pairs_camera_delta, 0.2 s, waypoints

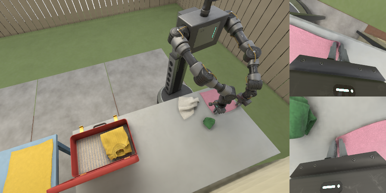R 619 139 1259, 4 57 82, -18 -80 57, 10. L 841 78 1293, 3 57 82, 45 72 -52, 11. Base. Camera 1146, -3 -57 -82

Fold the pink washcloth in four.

R: position x=-1 y=+0 z=+4 rotation rx=+0.0 ry=-0.1 rz=+0.0 grip=-3 | L: position x=+0 y=+0 z=+4 rotation rx=+0.1 ry=+0.0 rz=+0.0 grip=-3 | base forward=+0 left=+0 turn_left=+0.0
